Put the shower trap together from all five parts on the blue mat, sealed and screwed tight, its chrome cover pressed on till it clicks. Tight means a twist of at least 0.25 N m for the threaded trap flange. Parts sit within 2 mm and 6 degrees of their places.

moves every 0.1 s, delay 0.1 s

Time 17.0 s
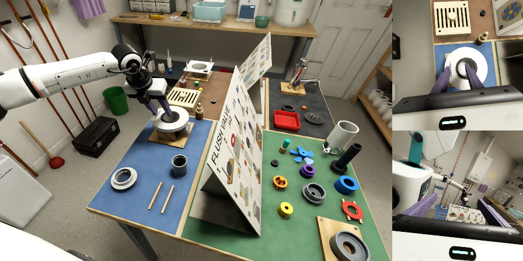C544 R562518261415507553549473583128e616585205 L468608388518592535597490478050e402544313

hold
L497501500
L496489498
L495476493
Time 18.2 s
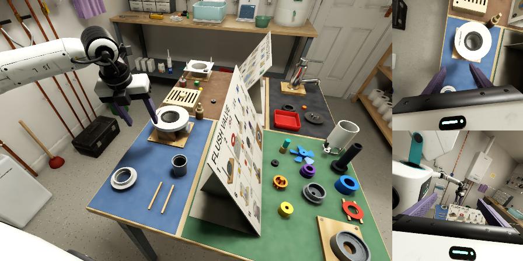C544 R562517260415507553549473583128e616585205 L454598359506598520599491510074e388538302

L482503457488484502500
L483504457489485502500
L483512458491488502500
L484520461493491501500
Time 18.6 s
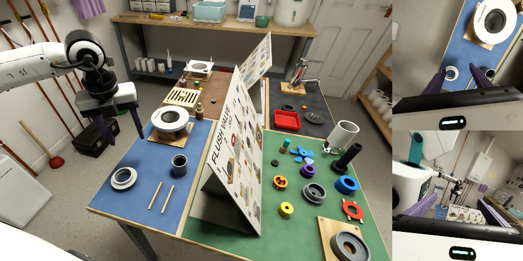C544 R562517260415507553549473583128e616585205 L447599340501600506594497533074e382538295

L489529472495495500500
L494533485
L498529494
L499520499
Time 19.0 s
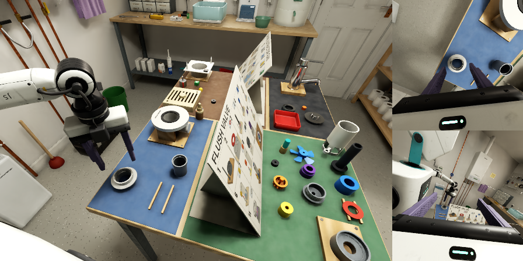C544 R562517260415507553549473583128e616585205 L443610330500600500592500539074e378540291

L500510500
hold
L500500500
hold
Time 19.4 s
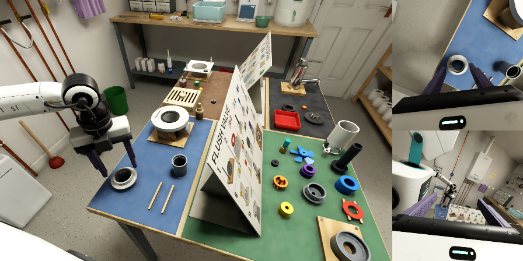C544 R562517261415507553549473583128e616585205 L442616330500600500592500539074e378541291

L500502500
L500510498
L501519496
L501521497
L501518499
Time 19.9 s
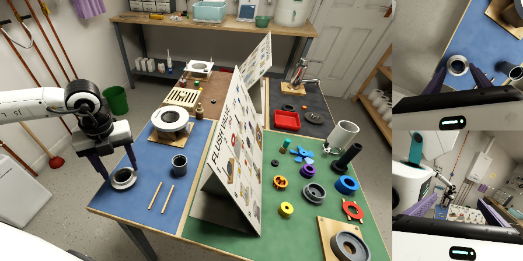C544 R562517260415507553549473583128e616585205 L443621329500600500592500539074e379542291

L500510500
hold
hold
hold
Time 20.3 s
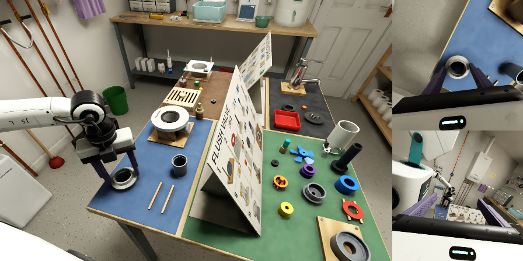C544 R562517261415507553549473583128e616585205 L443625329500600500592500539074e379542291

L500500500500500500460
L500500500500500500460
L500500500500500500460
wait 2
L500500499500500500460
L500500499500500501490
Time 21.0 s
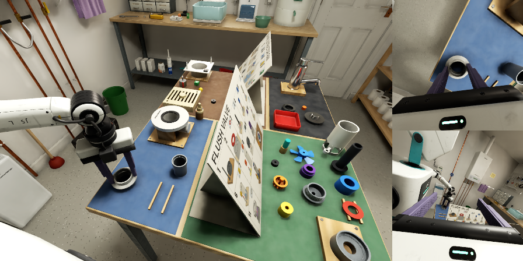C544 R562517260415507553549473583128e616585205 L443625329501600500592500539056e379542291

L500500500500500501490
L500500500500500500490
hold
L500500500
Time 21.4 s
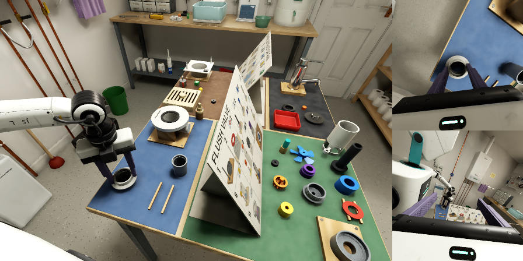C544 R562517261415507553549473583128e616585205 L443625328500600500592500539056e379542291

hold
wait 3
L500487500
L500472500
L501460501
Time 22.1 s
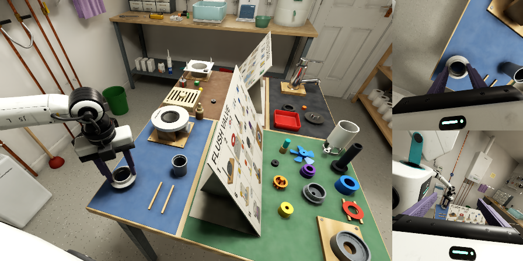C544 R562517260415507553549473583128e616585205 L443621328500600500592500539056e379542291

L501454502e499489501
L504453508e505489508
L509456516500499500500
L516467527499494500500
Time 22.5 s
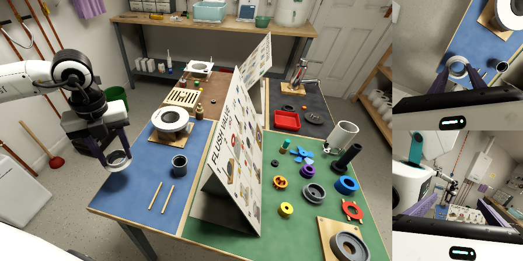C544 R562518261415507553549473583128e616585205 L444602331500600501592500539056e379538291

L521479537500490500500
L524490542500487501500
L524496544501485500500
L525500544501485500500
